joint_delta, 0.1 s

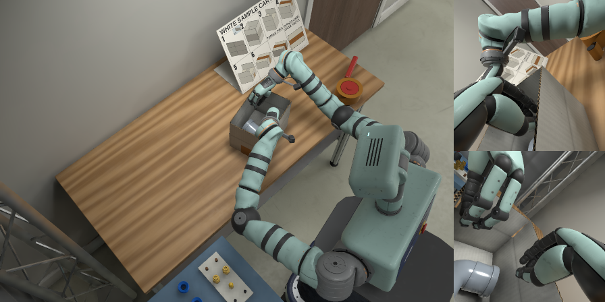R joints 62 31 9 75 107 -114 -7, 640 -210 158, 12 27 -96, 41 86 29, 6, tips 13 30 104, 17 48 105, 4 49 105. L joints 87 18 -52 85 74 -66 36, 546 -176 163, 13 -25 -96, -47 84 -28, 6, tips 12 -30 104, 18 -48 105, 3 -49 106. Torso joints 164. Base. Camera 162 575 1419, 31 -38 -87, -81 -58 -4

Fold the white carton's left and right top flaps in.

R494501499509503499504501t500500500i500500500m500500500 L494505494541486483542501t500500500i500500500m500500500 B500500500
